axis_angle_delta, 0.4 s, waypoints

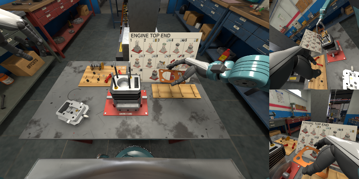R 473 -173 193, 6 64 -77, 100 1 8, 83, tips 17 2 125, 21 103 125, 4 97 125. L 432 314 328, 0 0 -100, -50 87 0, 11, tips 15 -29 124, 15 -65 125, 6 -43 74. Base. Head 0 55. Camera 181 0 496, 57 0 -82, 0 -100 0

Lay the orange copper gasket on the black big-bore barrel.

right position: -2.3 11.3 9.6; rotation: 0.09 0.02 1.00 2.6; gripper: 6.9; thumb: 0.0 0.8 0.1; index: 0.0 0.2 -0.1; middle: 0.0 -0.7 0.0
left gripper: 1.1; thumb: 0.0 0.0 0.0; index: 0.0 0.0 0.0; middle: 0.0 0.0 0.0
base: 0.0 0.0 0.0
head: -0.1 0.1
